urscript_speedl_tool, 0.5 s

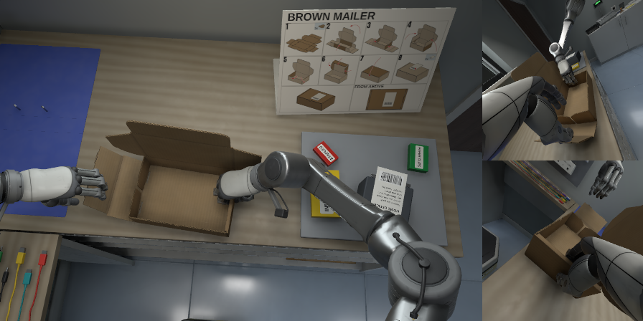R -13 983 237, 0 100 0, -100 0 2, 3, tips 18 47 129, 23 67 135, 6 66 134, -12 64 131. L -343 846 206, 22 98 5, -94 22 -28, 50, tips 13 -18 134, 25 -84 135, 6 -84 136, -11 -84 131. Base. Camera 1882, 0 94 33, 100 0 0

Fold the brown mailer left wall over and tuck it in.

speedl(in_tool([0.000, 0.000, 0.000, 0.00, 0.00, 0.00]), a=5) # right
rq_move(255) # right
set_thumb([-0.002, 0.000, -0.002]) # right
set_index([0.000, 0.000, 0.000]) # right
set_middle([0.000, 0.000, 0.000]) # right
set_ring([0.001, 0.008, 0.003]) # right
speedl(in_tool([-0.073, 0.111, 0.042, 0.62, 0.15, 0.37]), a=5) # left
rq_move(132) # left
set_thumb([0.000, 0.000, 0.000]) # left
set_index([0.000, 0.000, 0.000]) # left
set_middle([0.000, 0.000, 0.000]) # left
set_ring([0.000, 0.000, 0.000]) # left
set_base([0.000, 0.000, 0.000])
